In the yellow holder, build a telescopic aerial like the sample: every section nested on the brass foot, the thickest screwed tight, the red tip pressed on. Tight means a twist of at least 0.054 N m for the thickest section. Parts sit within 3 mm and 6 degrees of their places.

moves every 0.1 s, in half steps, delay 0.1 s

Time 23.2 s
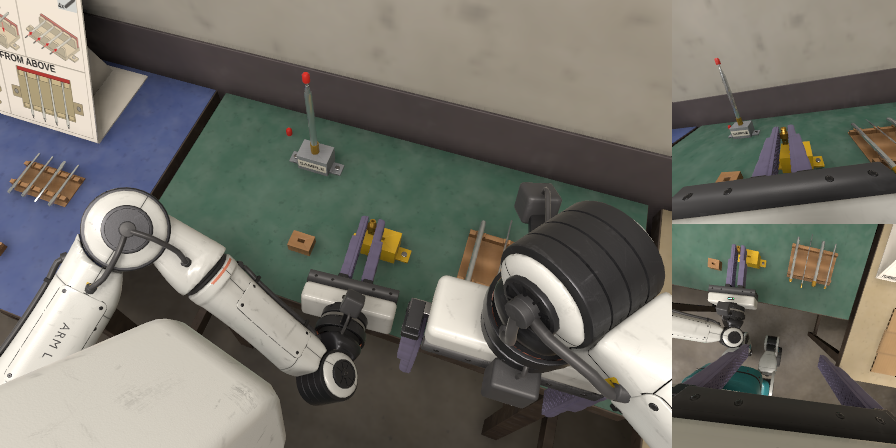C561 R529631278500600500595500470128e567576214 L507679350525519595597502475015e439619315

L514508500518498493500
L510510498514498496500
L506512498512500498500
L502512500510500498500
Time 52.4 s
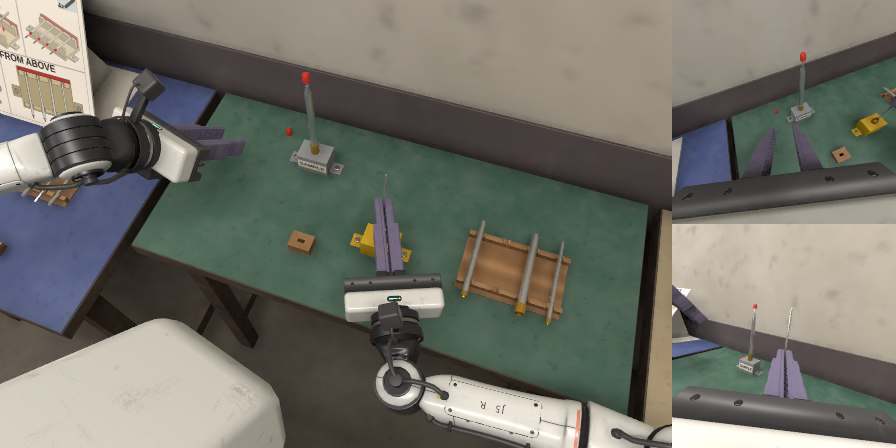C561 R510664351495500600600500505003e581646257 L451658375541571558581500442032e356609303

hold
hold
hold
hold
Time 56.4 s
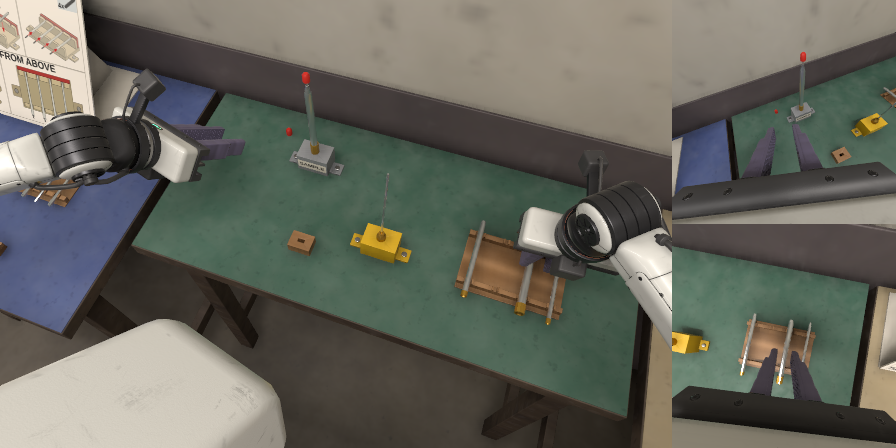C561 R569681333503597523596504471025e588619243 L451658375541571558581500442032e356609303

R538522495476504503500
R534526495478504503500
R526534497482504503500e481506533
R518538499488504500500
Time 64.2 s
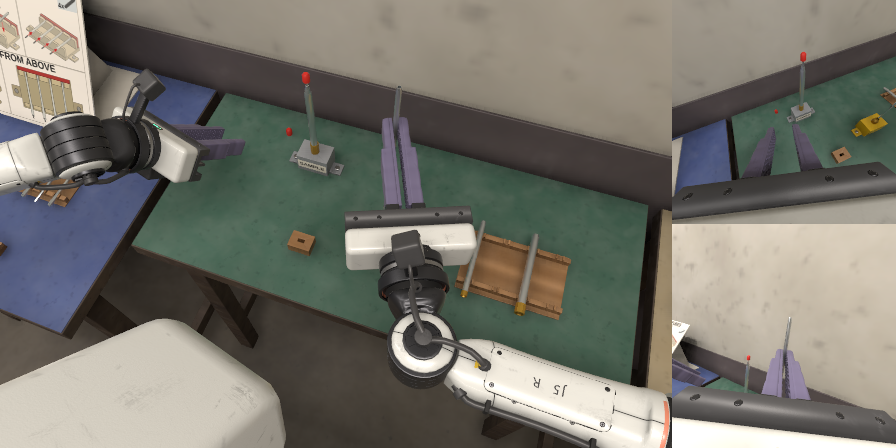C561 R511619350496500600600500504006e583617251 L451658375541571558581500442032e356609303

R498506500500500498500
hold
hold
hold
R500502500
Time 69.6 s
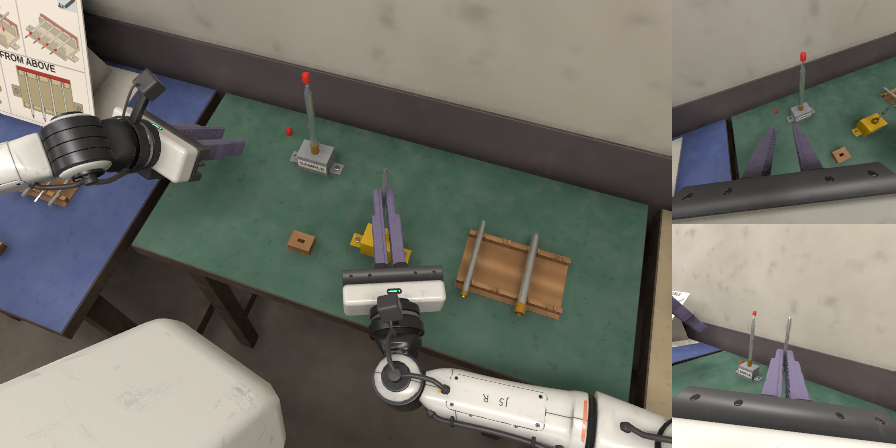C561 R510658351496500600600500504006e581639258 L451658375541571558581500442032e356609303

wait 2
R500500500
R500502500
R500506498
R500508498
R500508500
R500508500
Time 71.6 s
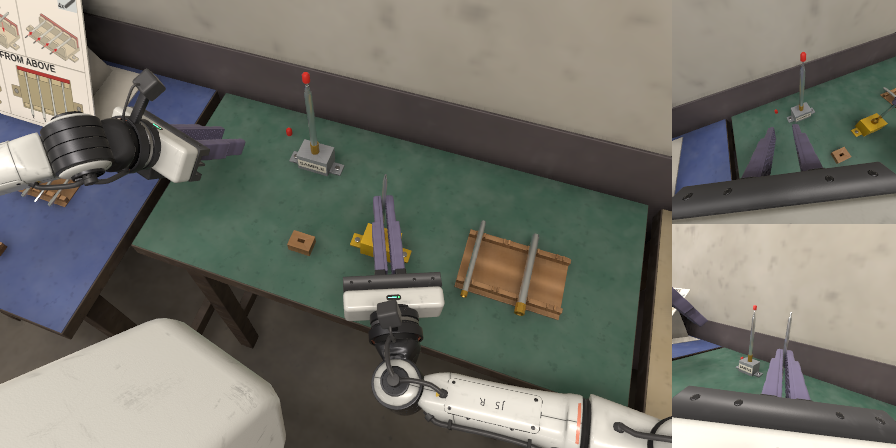C561 R510662351496500600600500504006e581641258 L451658375541571558581500442032e356609303

hold
R500502500
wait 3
R500502500
R500506500
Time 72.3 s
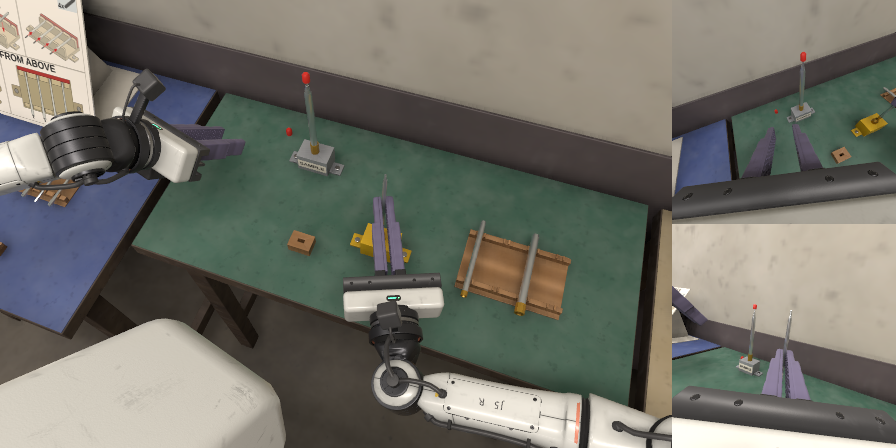C561 R510663351496500600600500504006e581641259 L451658375541571558581500442032e356609303

R502508502
R500506502
R500504500
R500502500
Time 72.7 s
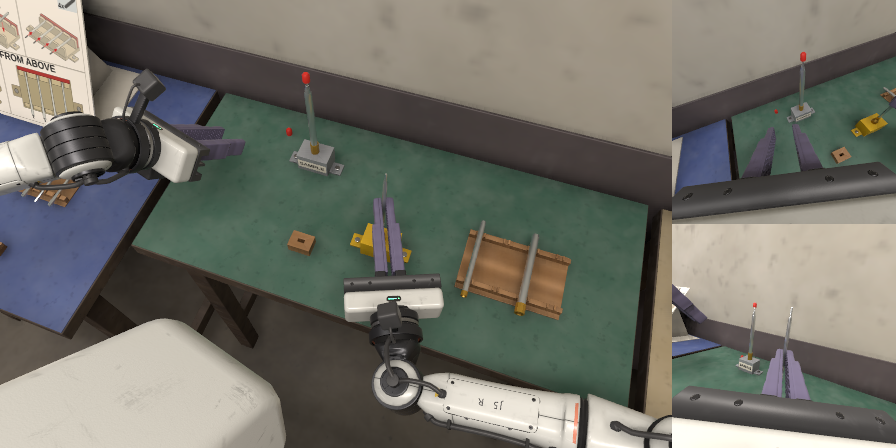C561 R510664351496500600600500504006e581642259 L451658375541571558581500442032e356609303

hold
hold
R500500500500500500526
hold
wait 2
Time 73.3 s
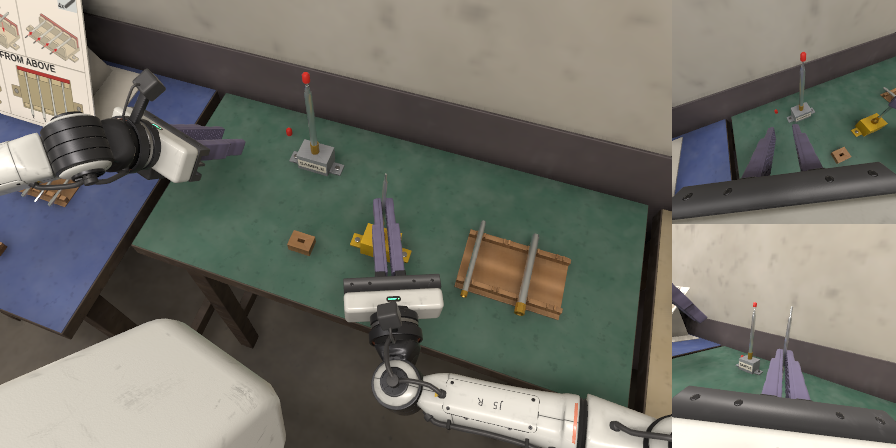C561 R510664351496500600600500504014e581642259 L451658375541571558581500442032e356609303

hold
hold
hold
hold
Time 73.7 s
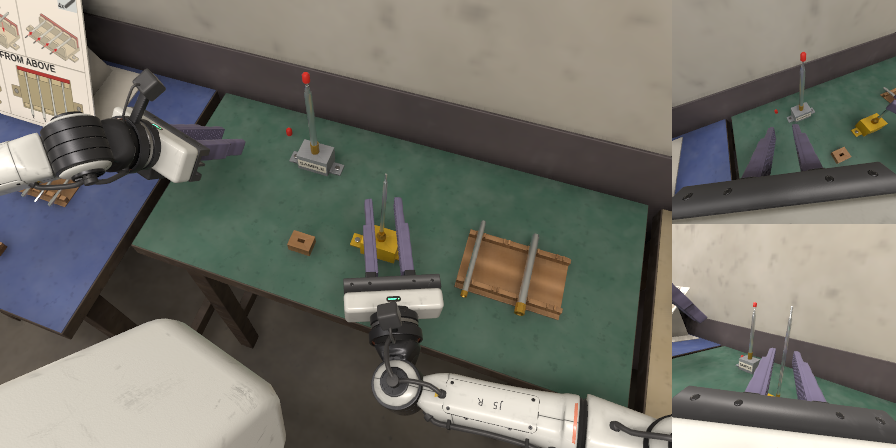C561 R510664351496500600600500504032e581642259 L451658375541571558581500442032e356609303

hold
R502500496
R502500492
R502500486
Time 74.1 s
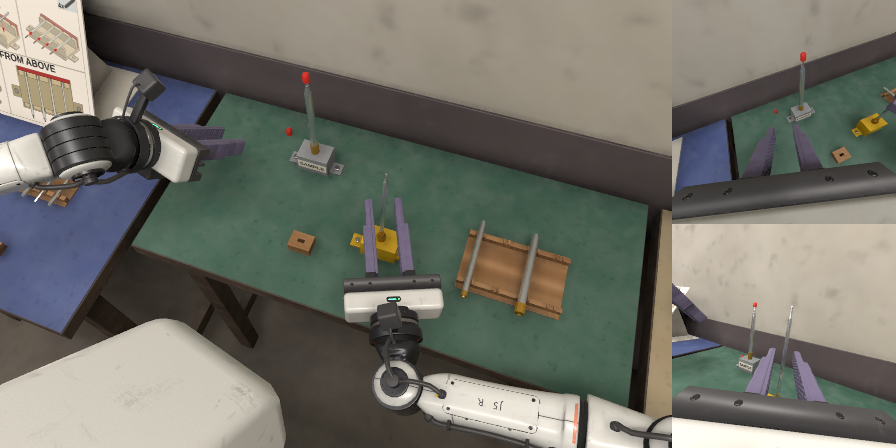C561 R510664351496500600600500504032e581642258 L451658375541571558581500442032e356609303

R501498482
R503498476
R505500470498500500500
R507502472494502502500
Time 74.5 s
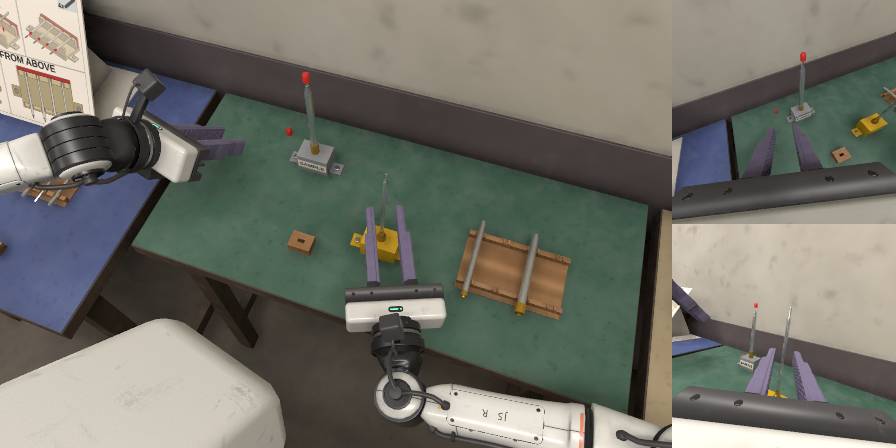C561 R510664346496500600600500504032e582643256 L451658375541571558581500442032e356609303

R509502476490502502500e510482488
R516506484484504502500
R518510491478504503500
R522512501474506503500
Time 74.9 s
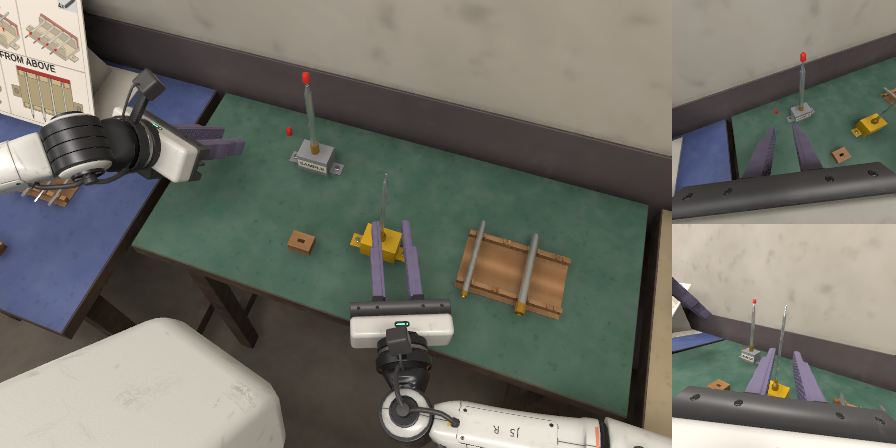C561 R513665341498508600600501502032e585640253 L451658375541571558581500442032e356609303

R524514505470506505500
R524514505470506505500
R526514503470506505500
R526518503470506505500e502460490
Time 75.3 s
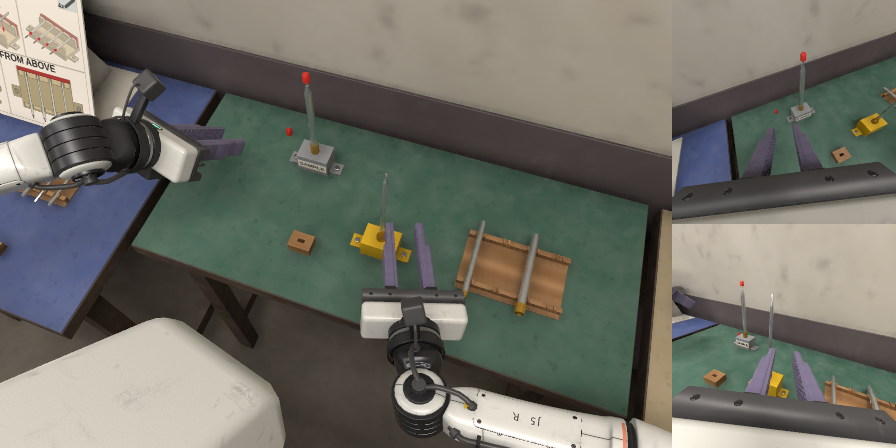C561 R518668342501529596600505497032e586633250 L451658375541571558581500442032e356609303

R526518503468506505500
R526516503468506505500
R524516501470506505497
R524516501470506503500
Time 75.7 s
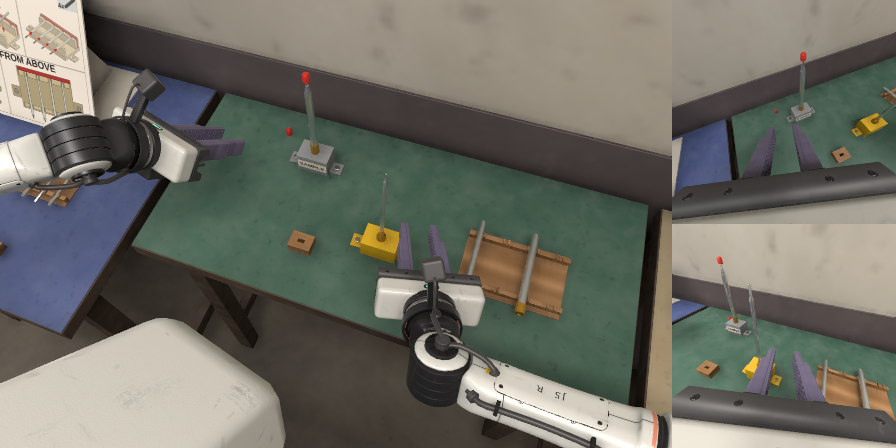C561 R524672342504551586599507491032e587625248 L451658375541571558581500442032e356609303

R524514501468506503500
R522514499468506505500
R522512499470506505500
R522510501470506505500
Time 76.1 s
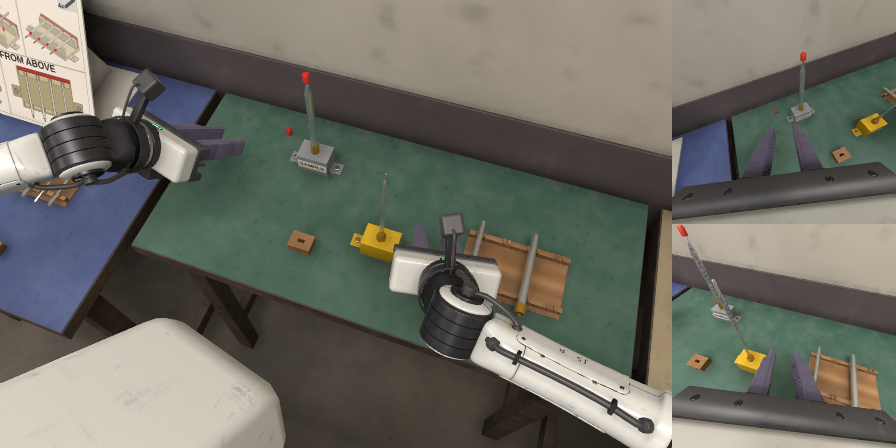C561 R529675342506570572599508485029e585621249 L451658375541571558581500442032e356609303

R522510503470506505500e484480516
R522512503470506505500
R522512501470506505500
R524512499470506503500
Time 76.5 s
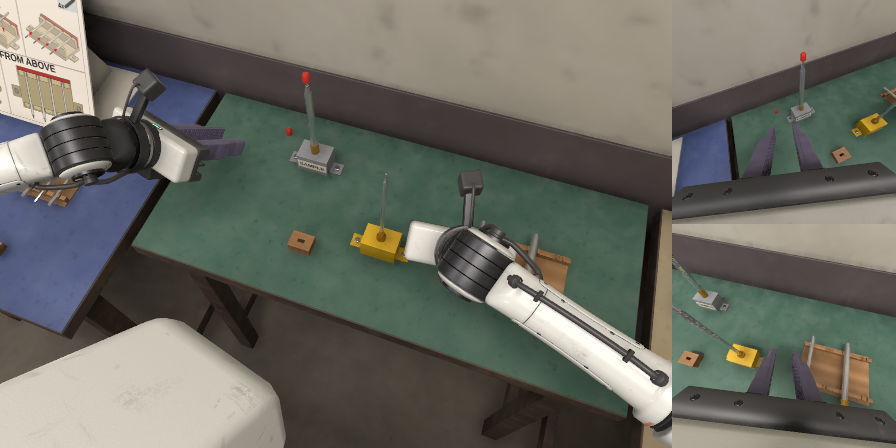C561 R534677343505584554597507479029e582617252 L451658375541571558581500442032e356609303

R524512499470506503500
R524512497470508505500
R524510497470508505500
R524510499470506503500
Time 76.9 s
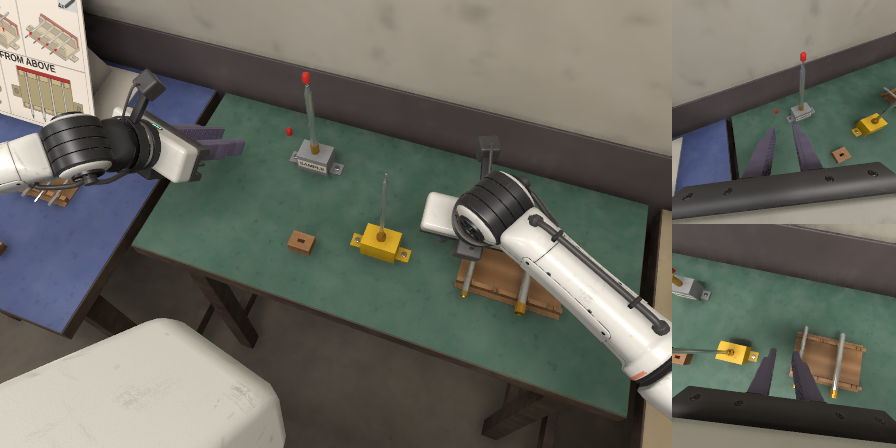C561 R539680343504595532596505473029e578617258 L451658375541571558581500442032e356609303

R524516499472504503500
R522522499476504503500
R522528499480506503500
R520536501484504502500
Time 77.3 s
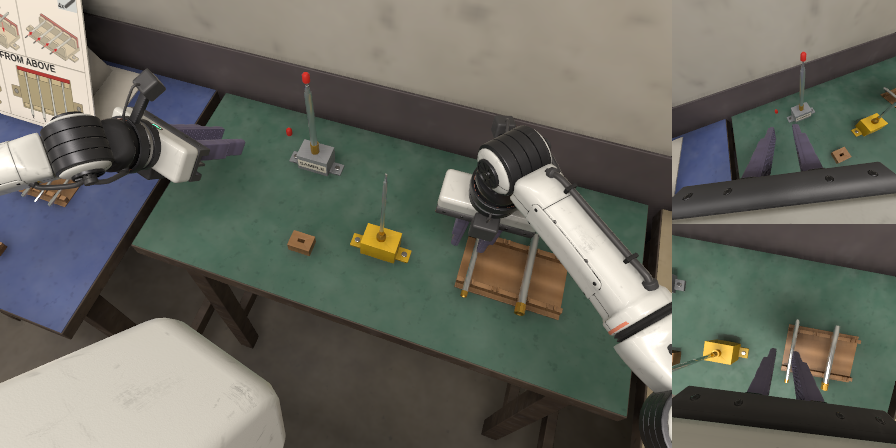C561 R544683342502599511595502468029e572619265 L451658375541571558581500442032e356609303

R518538501488502500500
R514538502492502500500e490512510
R508534502496502500500
R502528500
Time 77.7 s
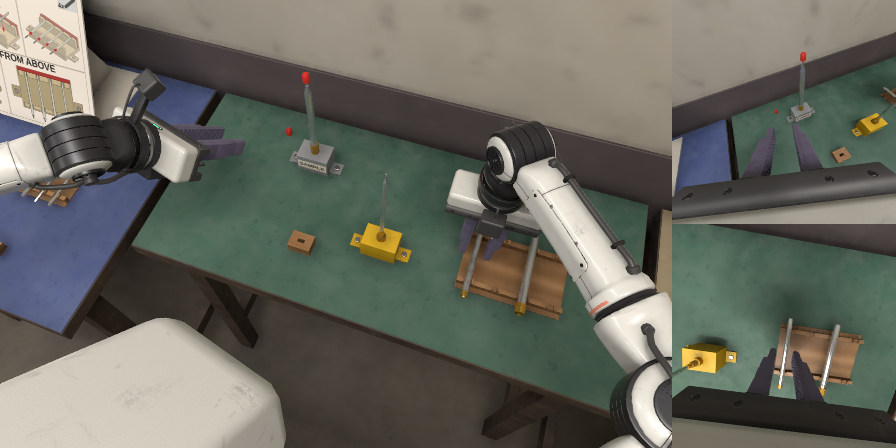C561 R548692342500600501594500466029e569623270 L451658375541571558581500442032e356609303

R502522500
R502516500
R502510500
hold
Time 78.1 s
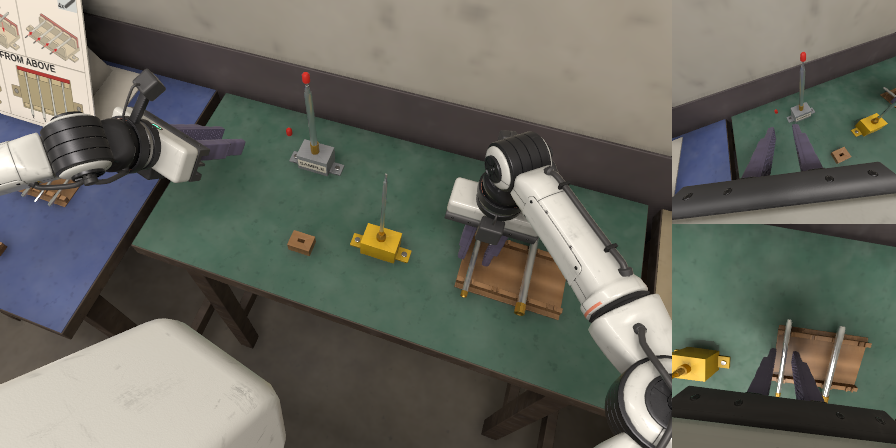C561 R549697342500600500594500465029e569625270 L451658375541571558581500442032e356609303

hold
hold
R500500502500500500496
hold
hold
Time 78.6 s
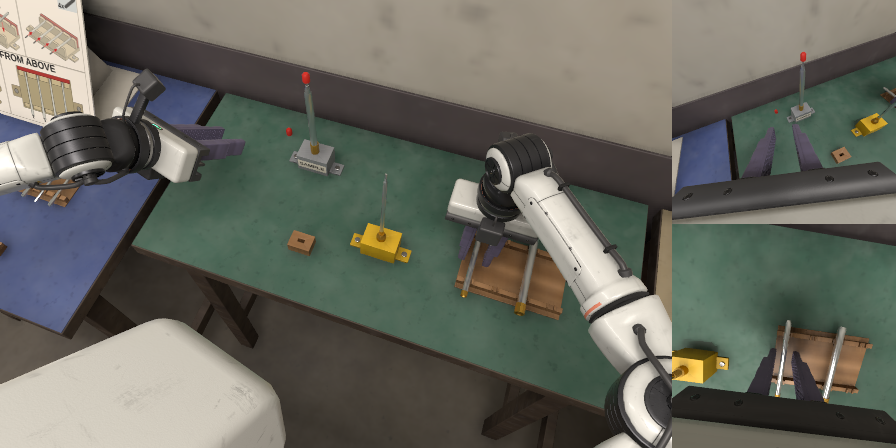C561 R549697343500600500594500465029e569625270 L451658375541571558581500442032e356609303

hold
R500500500500500500496
hold
R500500500500500500496
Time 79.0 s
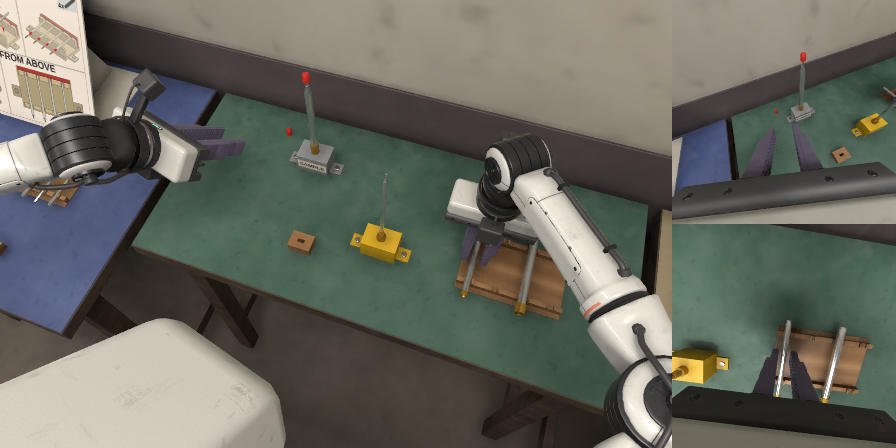C561 R549697343500600500594500466021e569625270 L451658375541571558581500442032e356609303

hold
R500500500500500500496
hold
R500500500500500500497
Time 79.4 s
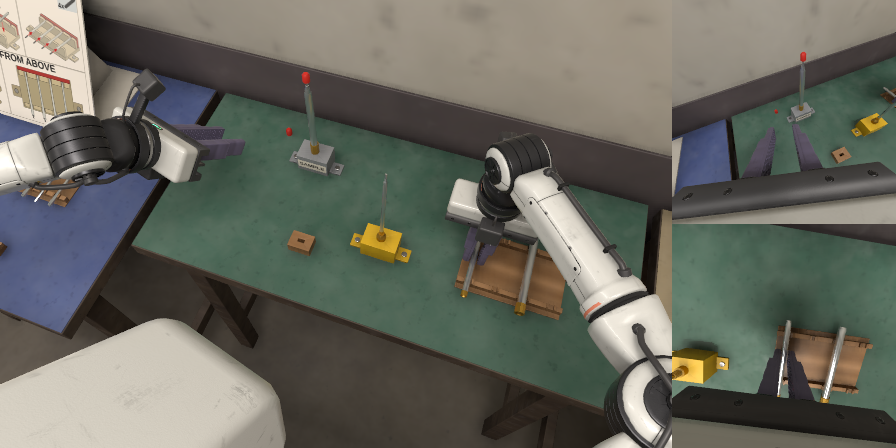C561 R549697343500600500594500465013e569625270 L451658375541571558581500442032e356609303

hold
R500500500500500500497
hold
hold
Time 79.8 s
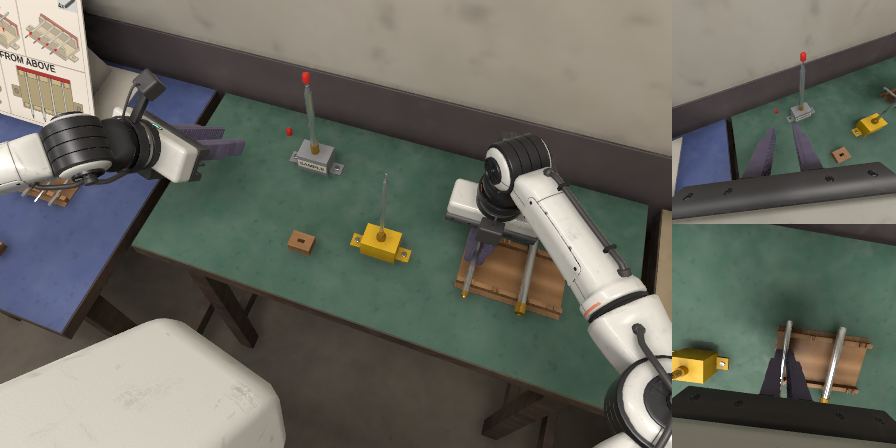C561 R549697343500600500594500465009e569625270 L451658375541571558581500442032e356609303

hold
R500496500
R500494500
R500490498
R500486498
R498482500
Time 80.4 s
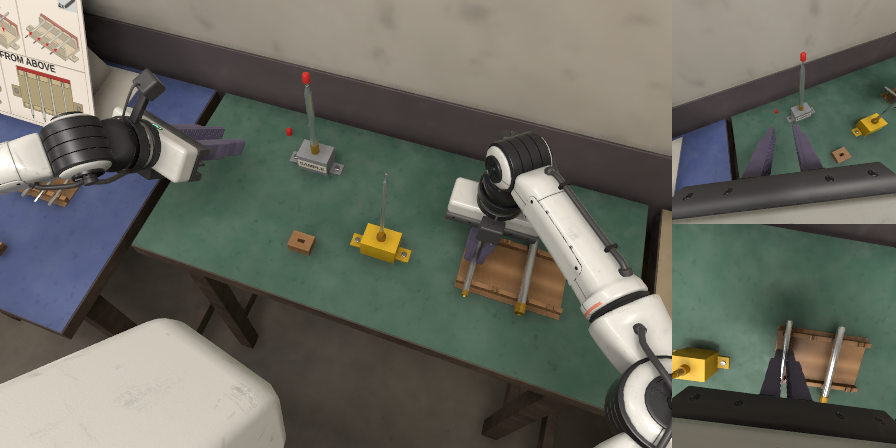C561 R549696342500600500594500466009e569625270 L451658375541571558581500442032e356609303

R498478500
R494474500504498500500
R492470500508498498500
R492466502512498498500
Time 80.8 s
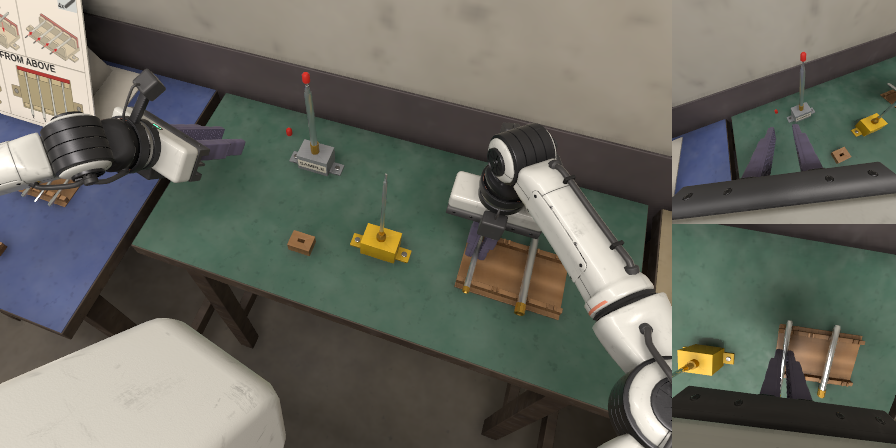C561 R548691342500600502594500466009e569623269 L451658376541571558581500442032e356609303

R492462504516498498500
R488458506520496497500e519474471
R484456506524494497500
R484458508526494497500
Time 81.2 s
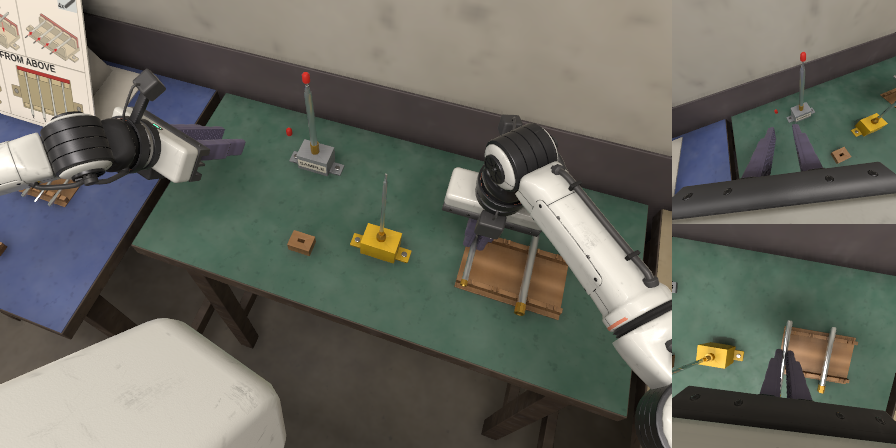C561 R546683343503599514595502468009e573618264 L451658375541571558581500442032e356609303

R484458508526496497500
R484458504526496497500
R482458503526494497500
R482456503526494497500
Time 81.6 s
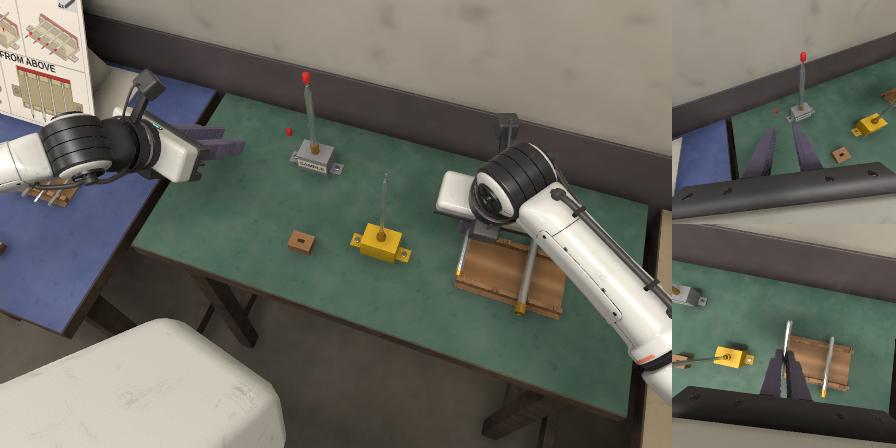C561 R543673345505594534596505473009e578615257 L451658376541571558581500442032e356609303

R482456503526494495500
R482458503526494495500e513486472
R482458503526494497500e513486472
R482456505526494497500
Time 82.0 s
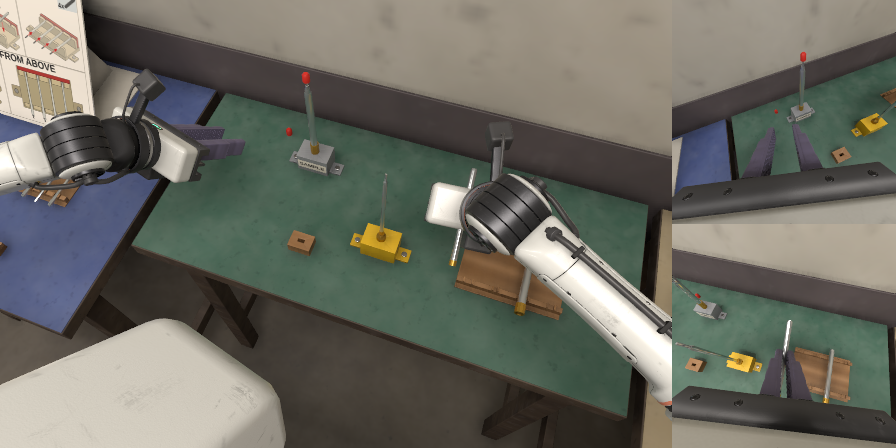C561 R538663346506585553597507478009e581612251 L451658375541571558581500442032e356609303

R480456509528494495500
R480456509528494495500
R480456505526494497500
R482458503526496497500
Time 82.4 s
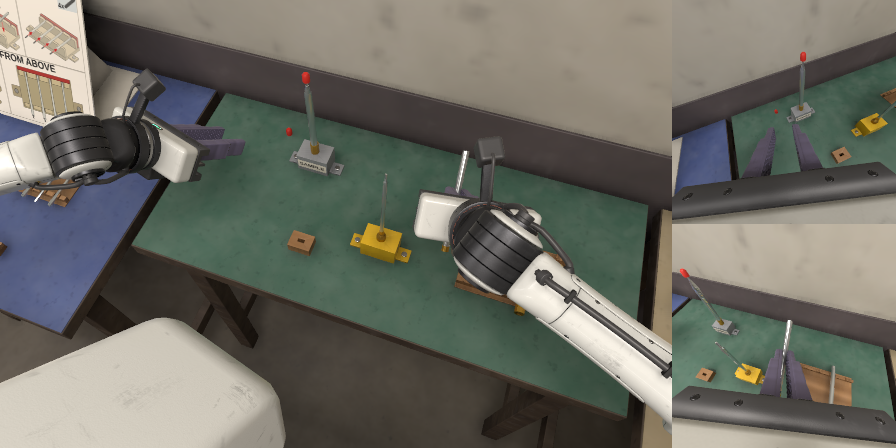C561 R534654347505572570598508484009e584611246 L451658375541571558581500442032e356609303

R482458503528496495500
R480454501528494495500
R480452499526494495500e504496486
R482452501526494495500e504496488
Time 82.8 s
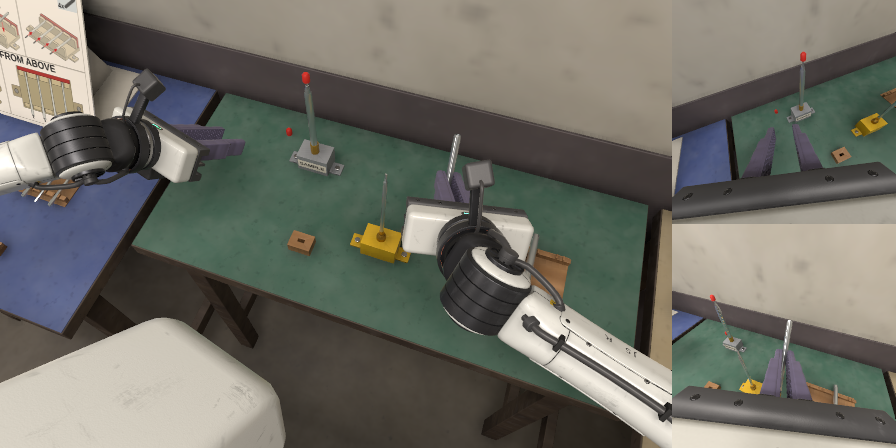C561 R530644347504555583599507490009e585611243 L451658375541571558581500442032e356609303

R480452505528494497500e504502494
R480454505528494497500
R482454503526494495500
R480452501526494495500
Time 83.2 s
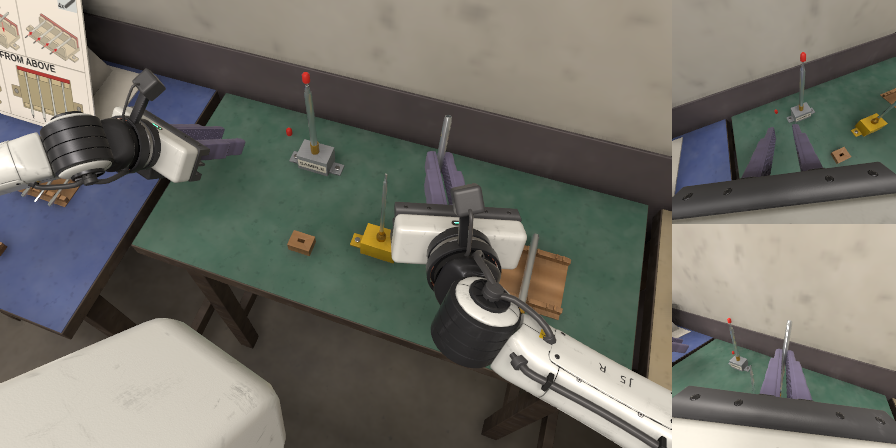C561 R526633348502537593600506496009e586611242 L451658375541571558581500442032e356609303

R476454499528496497500
R474460501526496497500
R472466503524494495500
R470474505520496497500e493502518
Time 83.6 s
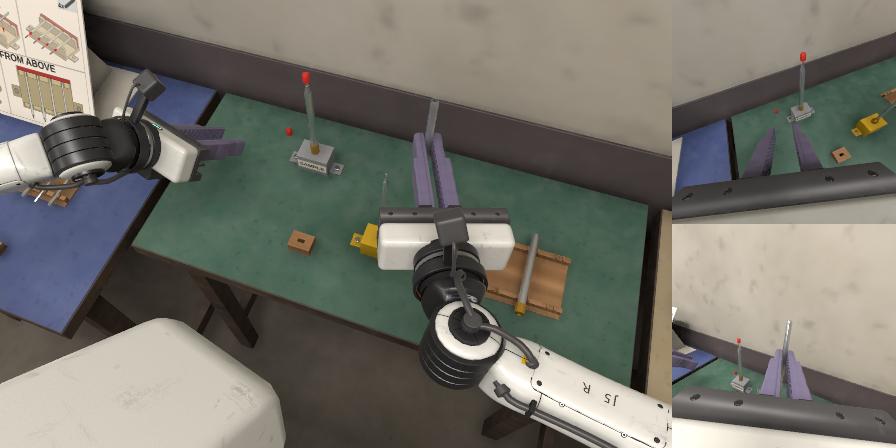C561 R520623348499518598600503500009e586613243 L451658375541571558581500442032e356609303

R470482507518496497500e489498520
R472490509514498498500e489504524
R474498509510498498500
R478502507508498500500
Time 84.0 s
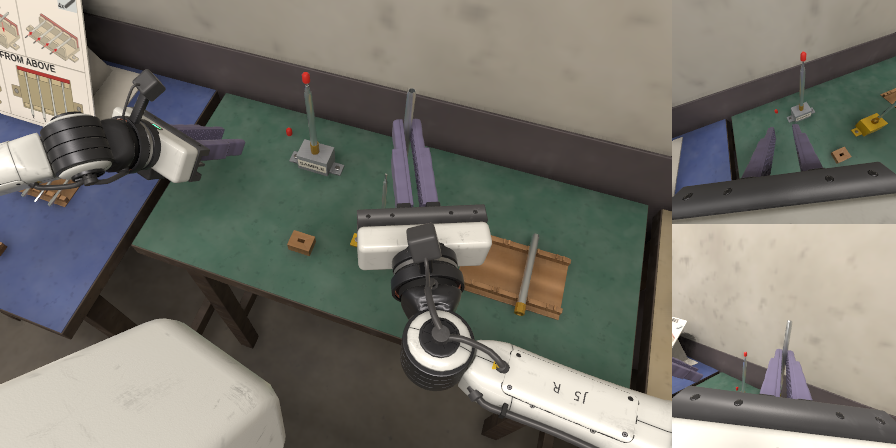C561 R514619349497504600600500503009e584614248 L451658375541571558581500442032e356609303

R482506505506498500500
R488508502
R494510502
R498508500
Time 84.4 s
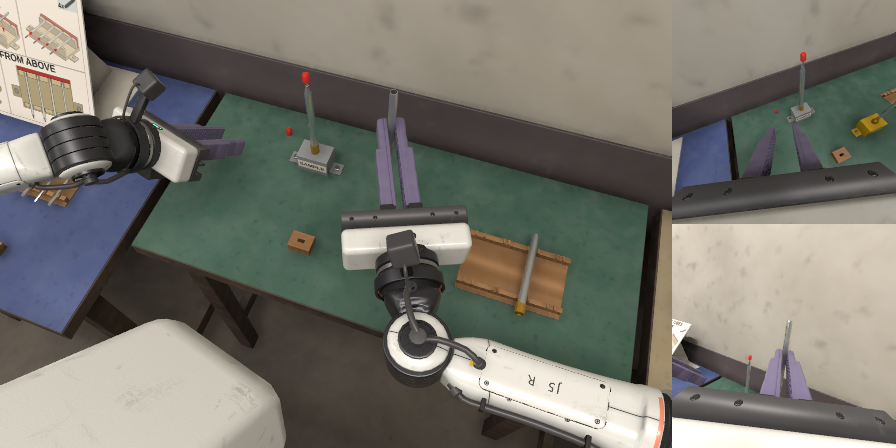C561 R510620351496500600600500504009e582616252 L451658375541571558581500442032e356609303

hold
R500502500
R500502500
hold
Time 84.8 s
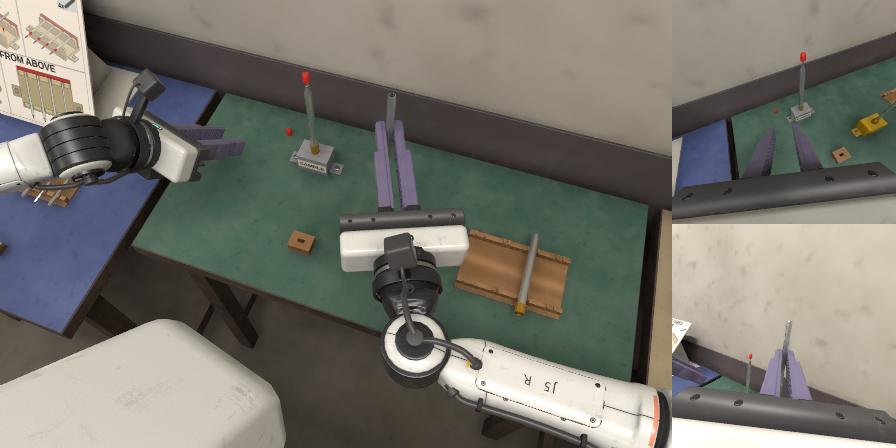C561 R510621351496500600600500504009e582617253 L451658375541571558581500442032e356609303

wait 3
R500502502
R500506502
R498510502
R498510500
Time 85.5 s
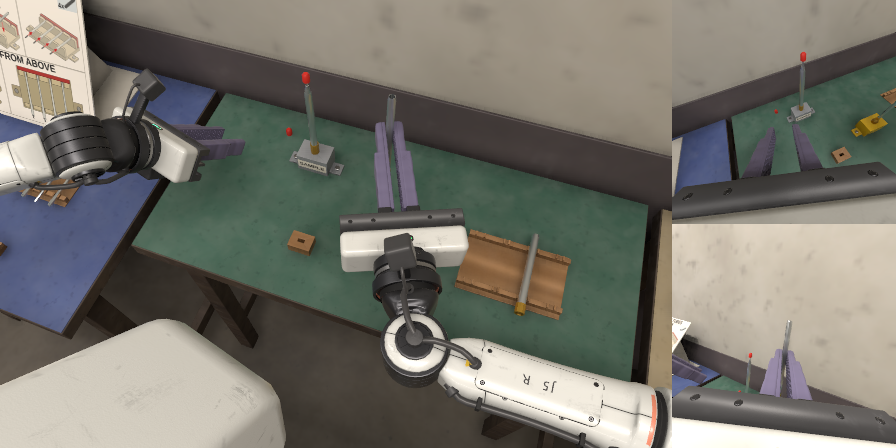C561 R510622351496500600600500504009e582617253 L451658375541571558581500442032e356609303

R500510500
R502508500
R502506498
hold
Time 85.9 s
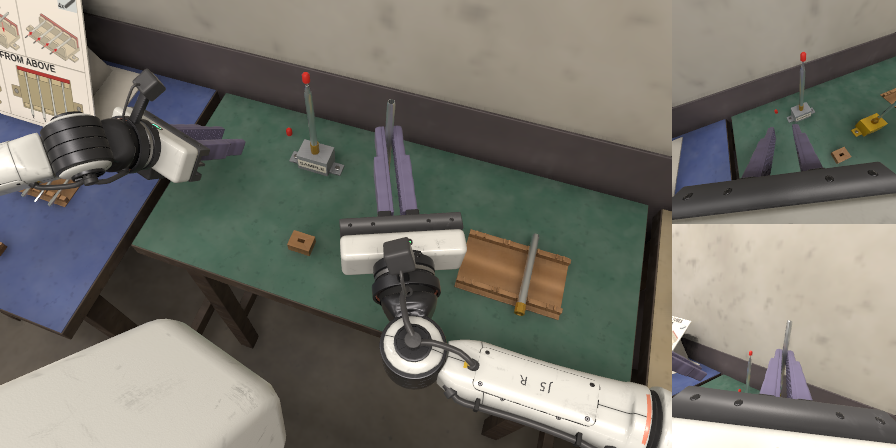C561 R510624351495500600600500505009e582618253 L451658375541571558581500442032e356609303

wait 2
R500502502
R500504502
R500510502
R500514500
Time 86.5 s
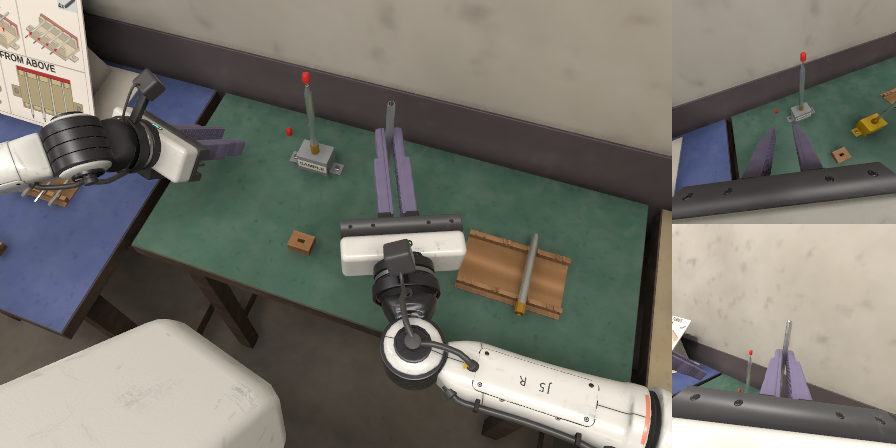C561 R510625351496500600600500504009e582619253 L451658375541571558581500442032e356609303

R500514500e496502504
R502514500
R500510500
R500506502
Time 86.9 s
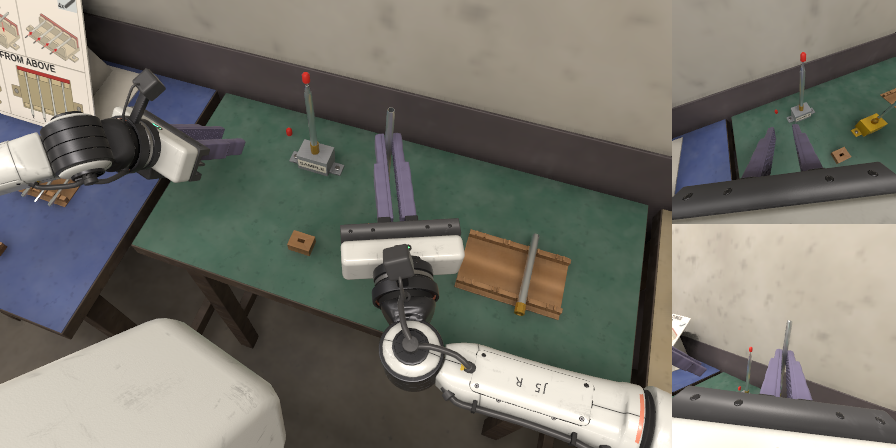C561 R510628351496500600600500504009e582620254 L451658375541571558581500442032e356609303

hold
hold
R500502500
hold
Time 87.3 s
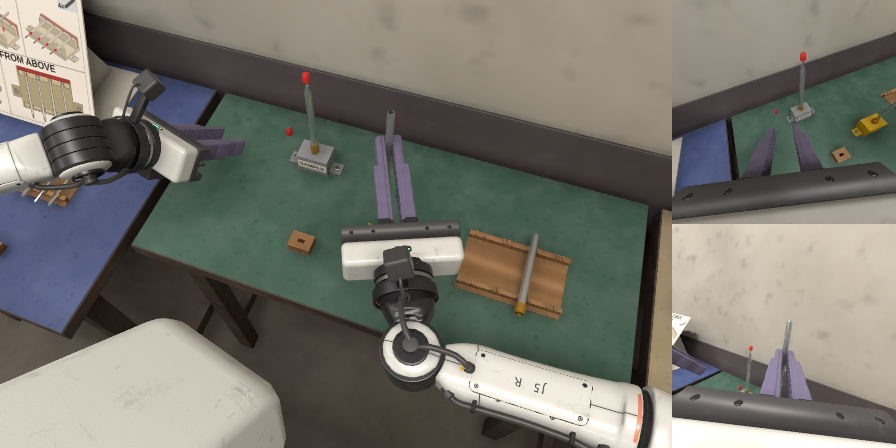C561 R510628351496500600600500504009e582621254 L451658375541571558581500442032e356609303

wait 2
R500502500
R500506500
R500508500
R500512500
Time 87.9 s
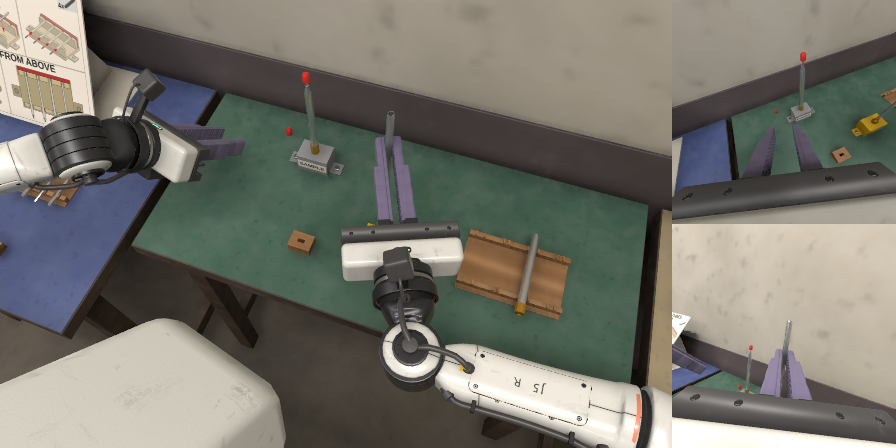C561 R510629351496500600600500504009e582621254 L451658375541571558581500442032e356609303

R500516500
R498520500
R498524500
R498526500e496508506
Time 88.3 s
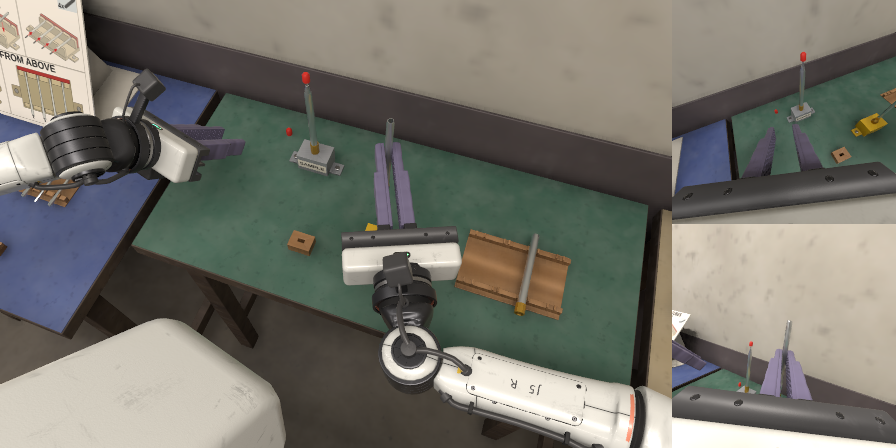C561 R510633351496500600600500504009e582624255 L451658375541571558581500442032e356609303

R500526500
R500524498
R502526498
R500528498
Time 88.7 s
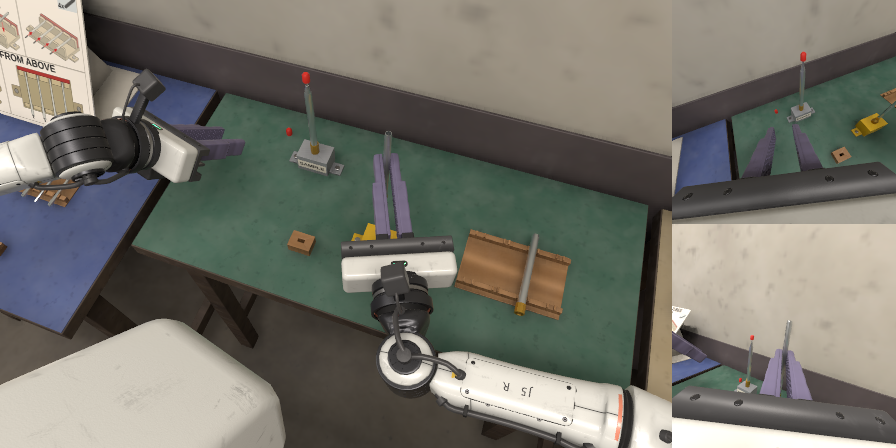C561 R510638351495500600600500505009e582626256 L451658375541571558581500442032e356609303

R500528500
R502526500
R502524500
R502526500e496512504
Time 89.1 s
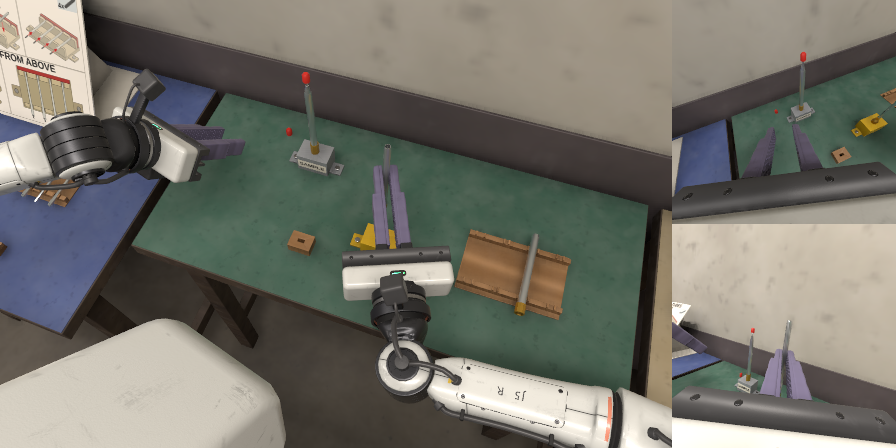C561 R510644351496500600600500504009e582631256 L451658375541571558581500442032e356609303

R500526502e498510504
R500524502e500512502
R500524500e500514502
R500526500e498514504
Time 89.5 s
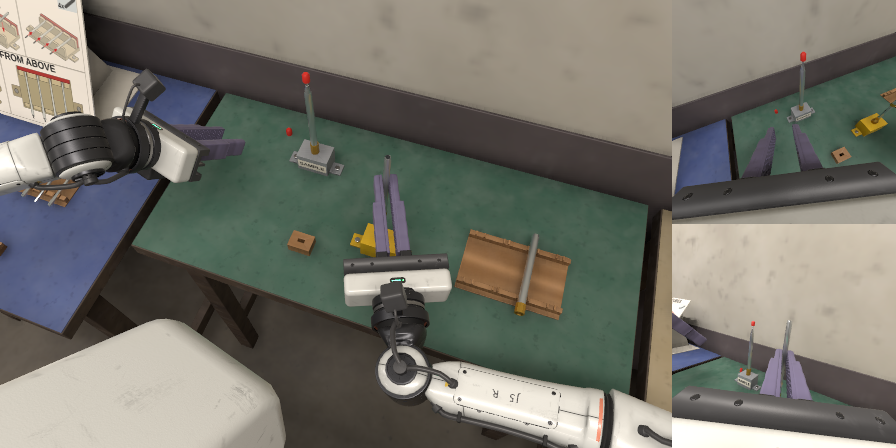C561 R510650351495500600600500505009e582633257 L451658375541571558581500442032e356609303

R500526500
R500526500
R500526500
R502522500
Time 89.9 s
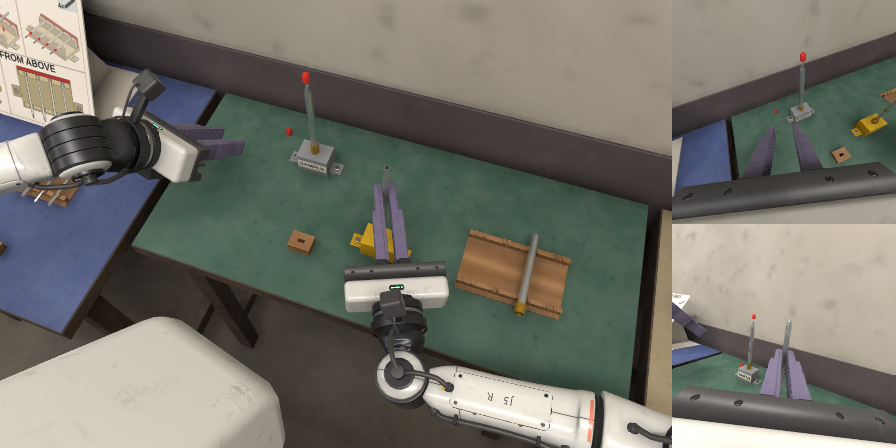C561 R510656351496500600600500504009e582637258 L451658375541571558581500442032e356608303

R500518500
R500514500
R498512500
R498508500
